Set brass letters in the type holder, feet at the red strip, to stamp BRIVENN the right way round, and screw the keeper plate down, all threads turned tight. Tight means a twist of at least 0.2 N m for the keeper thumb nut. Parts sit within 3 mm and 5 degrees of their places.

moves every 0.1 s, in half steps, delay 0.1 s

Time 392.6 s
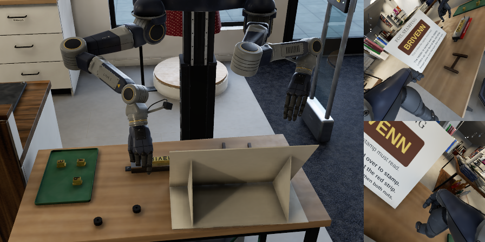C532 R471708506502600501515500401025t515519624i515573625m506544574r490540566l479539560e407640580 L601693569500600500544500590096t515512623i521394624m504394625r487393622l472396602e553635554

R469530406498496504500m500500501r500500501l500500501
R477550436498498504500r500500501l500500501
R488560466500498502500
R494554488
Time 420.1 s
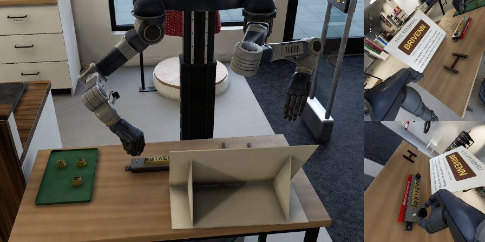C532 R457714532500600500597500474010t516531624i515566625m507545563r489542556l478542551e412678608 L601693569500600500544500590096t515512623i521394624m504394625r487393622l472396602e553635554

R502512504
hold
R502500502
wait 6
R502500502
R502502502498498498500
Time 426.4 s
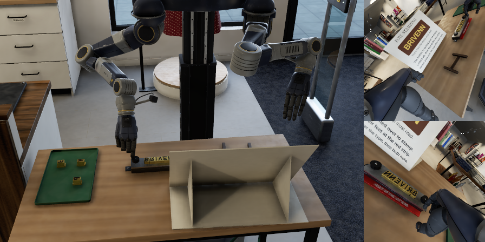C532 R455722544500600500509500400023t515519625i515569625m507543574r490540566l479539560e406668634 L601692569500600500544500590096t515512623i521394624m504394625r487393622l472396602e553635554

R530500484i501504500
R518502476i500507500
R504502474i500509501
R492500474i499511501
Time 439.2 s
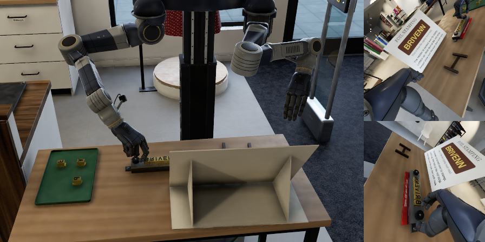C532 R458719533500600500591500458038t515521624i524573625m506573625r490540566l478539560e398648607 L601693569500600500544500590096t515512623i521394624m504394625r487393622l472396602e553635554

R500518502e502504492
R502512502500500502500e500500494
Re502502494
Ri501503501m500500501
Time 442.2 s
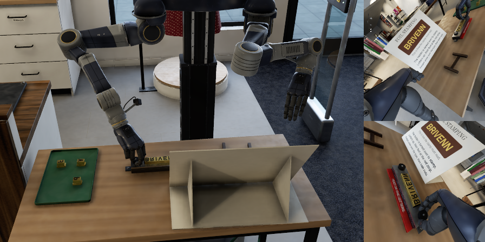C532 R459722533501600500567500426017t511527624i524557626m507560625r490540560l479540554e396642609 L602693569500600500544500590096t515512623i521394624m504394625r487393622l472396602e553635554

hold
Rt509532487r500501498l500501498
hold
hold
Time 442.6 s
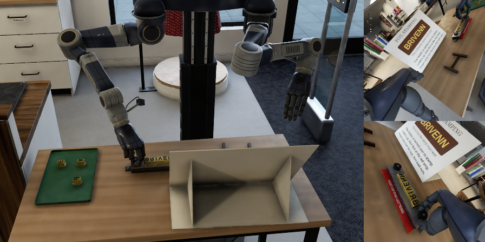C532 R459722533500600499560499420017t512527624i524557626m507560625r490541557l478541552e396643610 L601693569500600500544500590096t515512623i521394624m504394625r487393622l472396602e553635554

R496506504502508502500t510532488i496482493r499502499
R496506504502516502500
R496508506502526502500
R496508506502534500500
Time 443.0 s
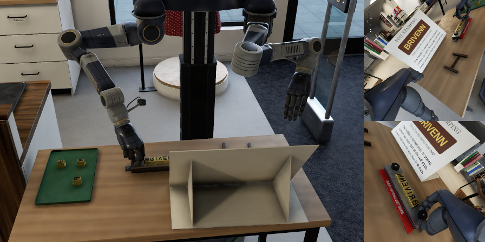C532 R458722532500600499555499417017t513527624i524557626m507560625r490543556l478541551e396644610 L601693569500600500544500590096t515512623i521394624m504394625r487393622l472396602e553635554

R498508506502538500500
R498508506502538502500
R498506506502532502500
R498506506502524502500t510532487
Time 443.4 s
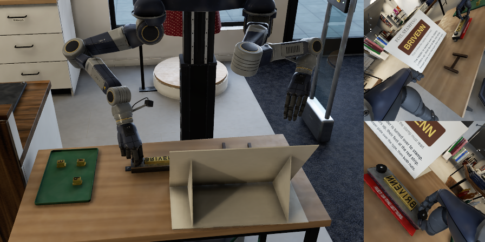C532 R458722532501600499535499406017t513527624i525557626m507560625r490543556l478541551e399656616 L601693569500600500544500590096t515512623i521394624m504394625r487393622l472396602e553635554

R498506506502514502500
hold
hold
R498508506502510502500
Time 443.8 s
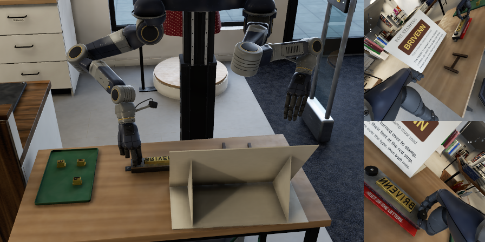C532 R458722532500600499522499402017t514527624i525558626m507560625r490543556l478541551e401661618 L601693569500600500544500590096t515512623i521394624m504394625r487393622l472396602e553635554

R498508508502518502500
R498508508504528500500
R500508506504536500500m498483491
R500508508502540502500e528546494
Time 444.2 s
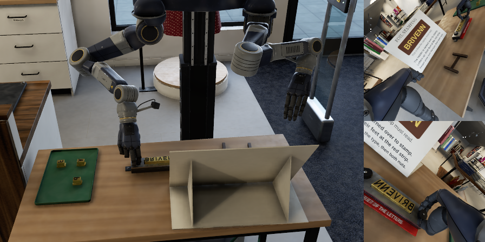C532 R458722532501600499510499401017t514528624i525558626m507560625r490543556l478541551e404667619 L601693569500600500544500590096t515512623i521394624m504394625r487393622l472396602e553635554

R500508508502538502500
R500508506504532500500
R500508506504524500500
hold
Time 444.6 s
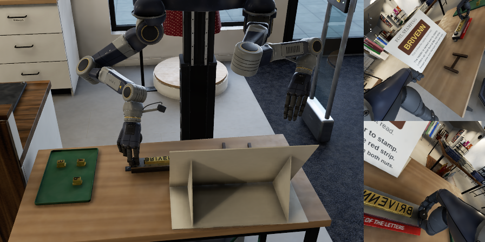C532 R458722532501600499484499401016t513528624i525558626m506560625r490543556l478541551e409675619 L601693569500600500544500590096t515512623i521394624m504394625r487393622l472396602e553635554

R500506508504506502500t511531487i495482492
hold
R500508506
hold
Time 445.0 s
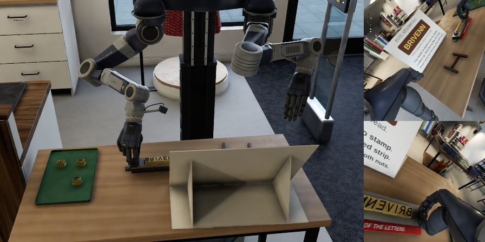C532 R458722532500600499479499402017t514528624i524559626m506560625r490543556l478541551e410677618 L601693569500600500544500590096t515512623i521394624m504394625r487393622l472396602e553635554

R500498502500500500500
hold
Rt508532488i496479491m499484492
R502498504
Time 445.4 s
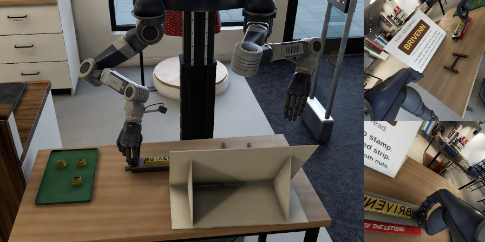C532 R458722532500600499479499402017t516527624i523559626m506559625r490543556l478541551e410677618 L601693569500600500544500590096t515512623i521394624m504394625r487393622l472396602e553635554

R502498502500500500500i498480492
Rt503532487m501487493
Rt501532487i501478491
hold
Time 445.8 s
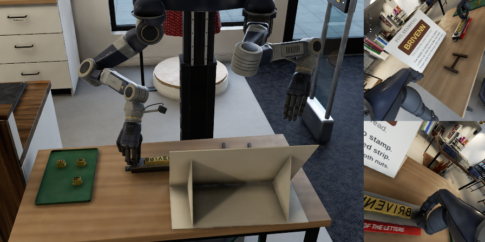C532 R457722532501600499479499402016t521528624i521560626m504557624r490543556l478541551e410677618 L601693569500600500544500590096t515512623i521394624m504394625r487393622l472396602e553635554

Rt499531488
hold
Rt498531487m502488494
Rt498521493i505484494m501492496
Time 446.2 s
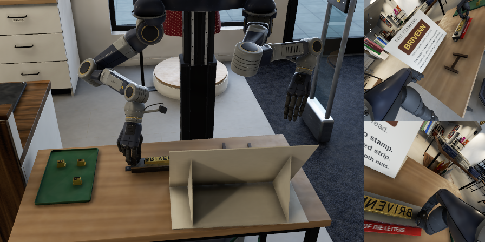C532 R458722532501600499479499402016t520528624i515560626m504557624r490543556l478541551e410677618 L601693568500600500544500590096t515512623i521394624m504394625r487393622l472396602e553635554

Rt499505499i501497499m500498499
Rt500499500i498501500m499501500
Rt500498500i496502500m499502500
Rt500497500i497502500m499503500
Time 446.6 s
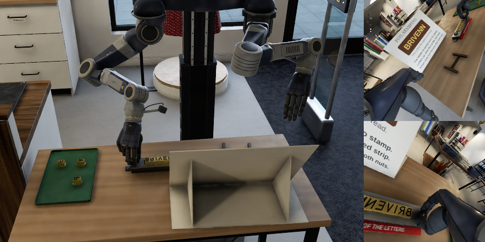C532 R458722532501600499479499402019t520527624i518561626m504559625r490543556l478541551e410677618 L601693569500600500544500590096t515512623i521394624m504394625r487393622l472396602e553635554

Rt500496500i498506500m499505500r500499501l500500501
Rt497496500i501509499m501509500r500498504l500500503
Rt496499500i506507499l500499503
Ri505503499m503505500r500499507l501498505
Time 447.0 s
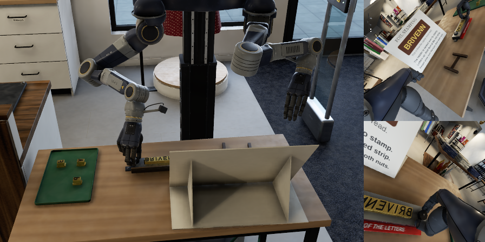C532 R458722532501600499479499402029t519522625i515567626m503565625r490542557l478541552e410677618 L601693569500600500544500590096t515512623i521394624m504394625r487393622l472396602e553635554

Rt498502500i505500500r500499505l501499503
Ri503499500r500500504l500500503
Rt499501500i503499500r500500502l500500502
R500500504502496500500r500500502
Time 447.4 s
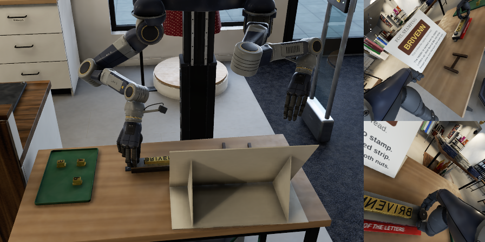C532 R458722532501600499479499402032t516523624i521570626m506570625r490540563l478540557e410677618 L601693569500600500544500590096t515512623i521394624m504394625r487393622l472396602e553635554

R500504506502480502500
R502506506502458502500l501500501
R502508506502434500500r500500501
R500508504502420500500
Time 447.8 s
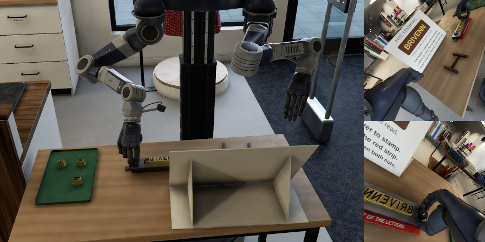C532 R458722533500600500495500400031t516524624i523570625m506570625r490540565l478540558e407672618 L601693569500600500544500590096t515512623i521394624m504394625r487393622l472396602e553635554

R498508504502428500500l500499501e452382465
R500508504502440498500i501500500
R500508504502444500500
R498506502500446502500
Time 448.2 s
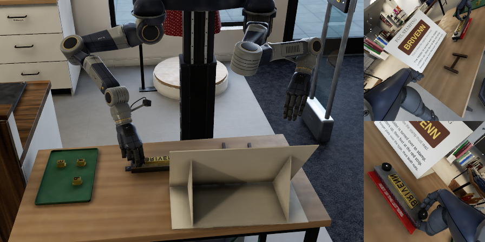C532 R458722533500600500542500409031t516524624i523570625m506570625r490540566l479539559e397648612 L601693569500600500544500590096t515512623i521394624m504394625r487393622l472396602e553635554

R496506502500448502500t498499500e502496482
R498506502500446500500t498499500e506556510
R500506506500448498500t498499500e512574510
R502506506500452500500
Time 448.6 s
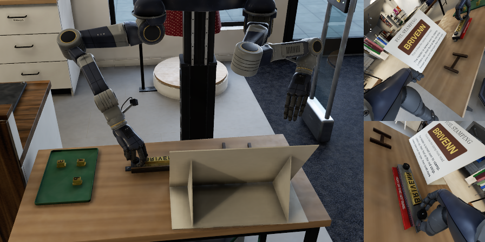C532 R458722532499600500578501437031t516524624i524570625m506570625r490540566l478539560e397644608 L602693569500600500544500590096t515512623i521394624m504394625r487393622l472396602e553635554

R502506504500464500500
R502506502i501501501
hold
Rt501500500
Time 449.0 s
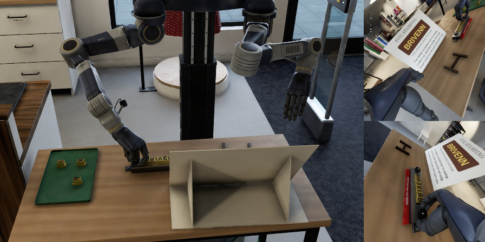C532 R458723532500600499591500458031t514524624i524569625m506570625r490540566l478539560e398651607 L601693569500600500544500590096t515512623i521394624m504394625r487393622l472396602e553635554

Rt501501500i500500501
Rt501505500i500495500m500496500
R500508508504498502500i500494500
Rt500505500i500493500
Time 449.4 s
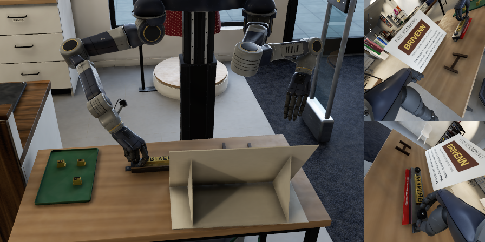C532 R458722532501600499591499458029t515525624i524568626m506569625r490540566l478539560e398651607 L601693569500600500544500590096t515512623i521394624m504394625r487393622l472396602e553635554

R500508508t500499500i500494500m500496501
Ri500493500m500496501
Ri500492499m500496500
Ri500492499m500494500
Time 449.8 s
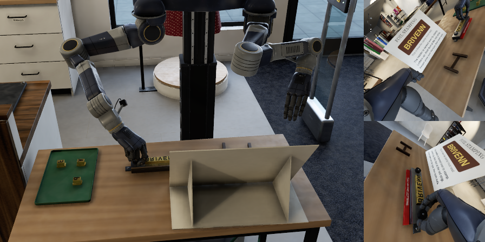C532 R458722533501600500591500459024t514525625i524562626m506564626r490540566l478539560e398651606 L601693569500600500544500590096t515512623i521394624m504394625r487393622l472396602e553635554

Ri499497499m500494500
Rt501503500i499497499m500499500
Rt502517496i498492497m500495497r500500498l501501498
Rt503528491i497486495m500490494r500500497
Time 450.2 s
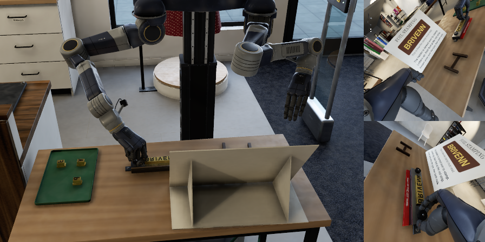C532 R459722533501600500591500459021t514524625i524559626m506560626r490540566l478539560e399651606 L602693569500600500544500590096t515512623i521394624m504394625r487393622l472396602e553635554

Rt504534487i497482493m499485492l501501497
Ri497481492r500500497
Rm499484492r500500497l501500498
R498508506502506502500r500500497l500500498
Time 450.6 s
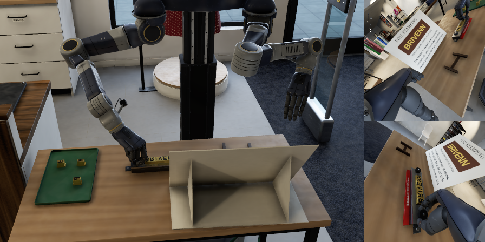C532 R458722533500600500591500459017t515528624i525558626m505561625r490540563l479540557e398651606 L601693569500600500544500590096t515512623i521394624m504394625r487393622l472396602e553635554

R498508506502514502500i495483493r500500497l500500498
R498508506502526502500
R496508506500536502500r500501497l500501498
R496508506500542504500
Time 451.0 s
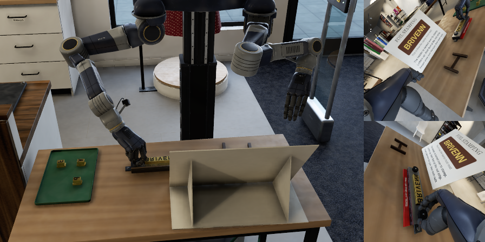C532 R458722533500600501586500449016t514528624i526557625m505560625r490540560l479540554e398650608 L601693569500600500544500590096t515512623i521394624m504394625r487393622l472396602e553635554

R496508506502544502500
R496508504502538502500t509531488m500483492r500501498l500501498
R496506504502528502500e498490500
R494506504500518502500
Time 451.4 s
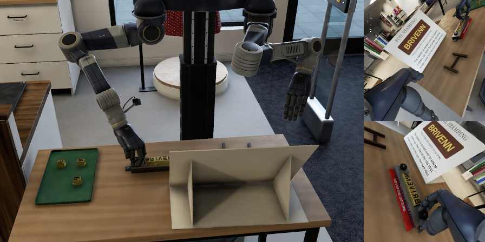C532 R458723533500600501569500427014t509529623i526555625m505561625r490541558l478541553e397646610 L602693569500600500544500590096t515512623i521394624m504394625r487393622l472396602e553635554

Rt514531488r499501499
hold
hold
R494506504502510502500t515531488i494485494r500501500
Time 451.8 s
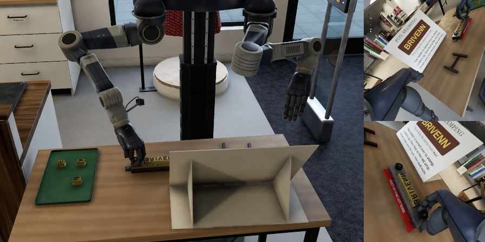C532 R459723533500600500561500421014t508529623i526555625m505561625r490542556l478542551e397645611 L602693569500600500544500590096t515512623i521394624m504394625r487393622l472396602e553635554

R494506504502518502500e502506500
R494508506502524500500t516531487i494484493
R494508504502530502500
R494508504502528502500
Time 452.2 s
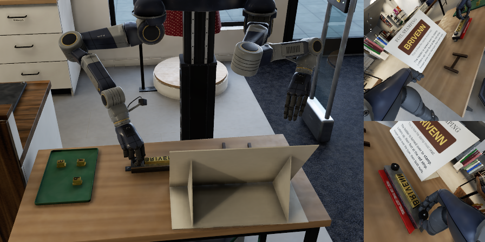C532 R459722533501600500553500415015t509529623i524556625m505562625r490543556l478542551e397647612 L602693569500600500544500590096t515512623i521394624m504394625r487393622l472396602e553635554

R492508504502520502500t517532487
R492508504502512502500
hold
hold
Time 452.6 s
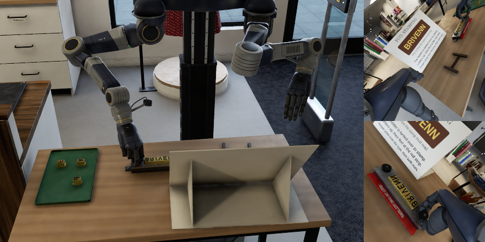C532 R459722533501600500541500409016t510529624i523557625m505561625r490543556l478542551e398653615 L602693569500600500544500590096t515512623i521394624m504394625r487393622l472396602e553635554

R492508506502514502500
R492508506502524502500
R492508506502528502500
R492508506502528502500
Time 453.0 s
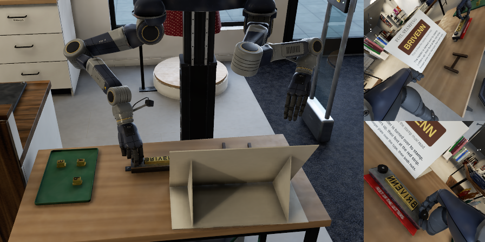C532 R459722533501600500533500406016t511529624i523557626m505562625r490543556l478542551e399657617 L602693569500600500544500590096t515512623i521394624m504394625r487393622l472396602e553635554

R492506506502518502500t517532487m501482491
hold
hold
hold
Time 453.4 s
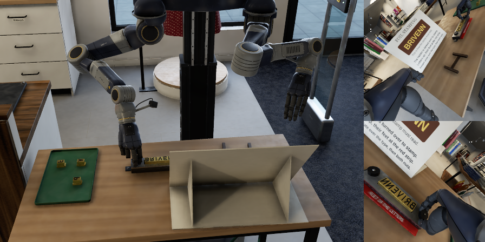C532 R459722533501600500522500403017t512529624i523558626m507562625r490543556l478542551e401662619 L602693569500600500544500590096t515512623i521394624m504394625r487393622l472396602e553635554

R494508508504514502500
R494508508504526502500
R494508508502530502500
R494508508502526502500e516530502
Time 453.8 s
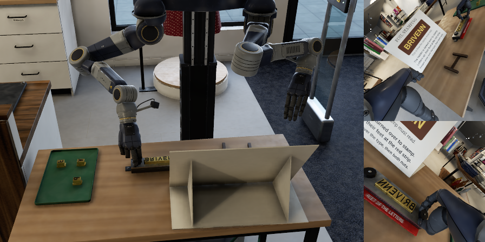C532 R459722533501600500515500401017t513528624i523558626m508563626r490543556l478542551e403666619 L602693569500600500544500590096t515512623i521394624m504394625r487393622l472396602e553635554

R494508508504518500500
hold
hold
R494508508502514502500
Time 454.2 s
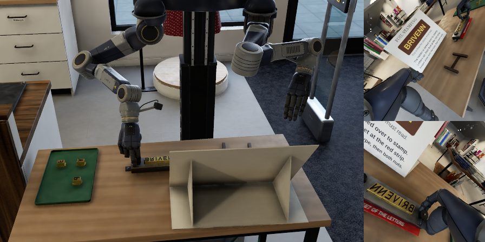C532 R459722533501600500503500400017t513528624i523558626m508563625r490543556l478542551e405669619 L602693569500600500544500590096t515512623i521394624m504394625r487393622l472396602e553635554

R494508508502526502500t516532486
R494508508504530500500
R494508508504528500500
hold
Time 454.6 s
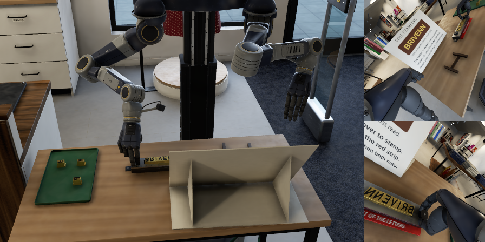C532 R459722533501600500491500400017t513529624i523558626m509563625r490543556l478542551e408674619 L602693569500600500544500590096t515512623i521394624m504394625r487393622l472396602e553635554

R494508510t517532486m497479490
R494508510504506502500
hold
Rm494477488
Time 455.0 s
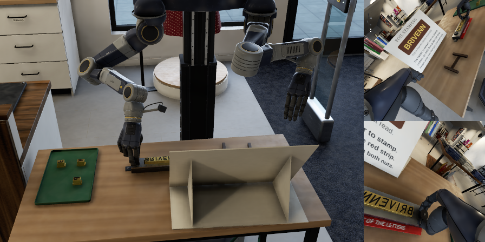C532 R458722533501600500485500401017t514528624i523558626m510563625r490543556l478542551e410676619 L602693568500600500544500590096t515512623i521394624m504394625r487393622l472396602e553635554

R494508510502506500500
R494508510502514500500
R492508510504522500500
R490508512504526502500t495525489i498483493m498482492
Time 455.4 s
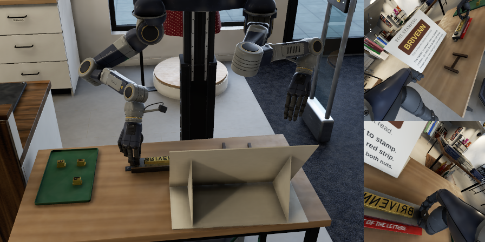C532 R459723532501600499482499402011t524535623i522557625m507563625r490543556l478542551e411677619 L602693569500600500544500590096t515512623i521394624m504394625r487393622l472396602e553635554

R492506518504524502500t489506498i499486494m499485494
R490504518504516502500t489506498i499485494m499484493
Rt490508497m499483493
R492506516i497484493m498482492
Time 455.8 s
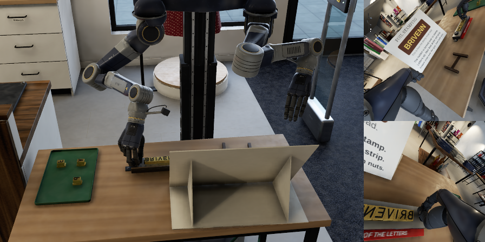C532 R459723532501600499468500405000t530550616i523554625m507561625r490543556l478542551e414681617 L602693568500600501544500590096t515512623i521394624m504394625r487393622l472396602e553635554

Rt489510496i495484493m498481492
R500498504500500500500t488511496
Ri495483493
Ri499482493m499482492
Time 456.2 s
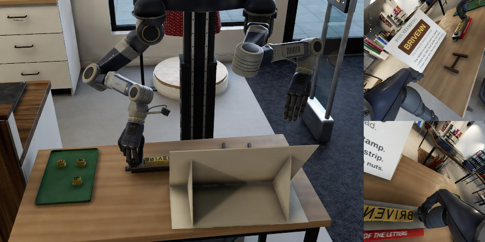C532 R459722531501600499468499405000t528551617i520553625m506559625r490543556l478542551e414682616 L602693568500600501544500590096t515512623i521394624m504394625r487393622l472396602e553635554

hold
Rt493509495i501481492m500484492
R502498504500500500500t488513494
Rt487514493i492483493
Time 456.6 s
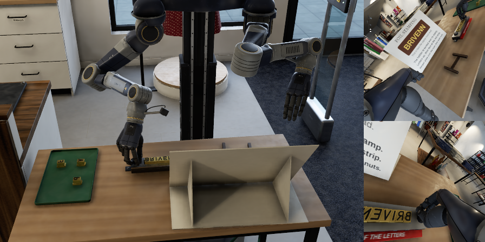C532 R458722531501600499468499405000t533549618i527552626m503554624r490543556l478542551e414681617 L601692568500600500544500590096t515512623i521394624m504394625r487393622l472396602e553635554

Rt488513493
Rt488513492
Rt487516491i491488495m501487493
Rt489515491i491489495
